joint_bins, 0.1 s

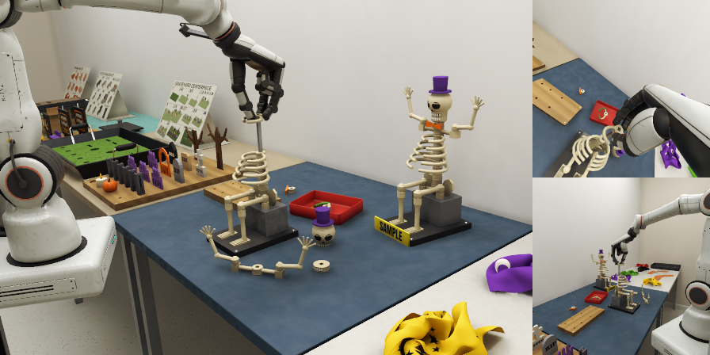R joints -1 -7 107 7 57 -53, 573 91 319, 1 0 -100, 87 49 0, 14, tips 22 48 176, 34 83 178, 9 84 178, -15 60 80, -31 60 72. Torso joints 442. Camera 414 -1126 542, 13 94 -30, 98 -16 -7

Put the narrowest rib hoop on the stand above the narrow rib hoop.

128 128 129 129 127 128 0 128 128 128 128 128 128 128 128 128 128 128 128 128 128 128 128
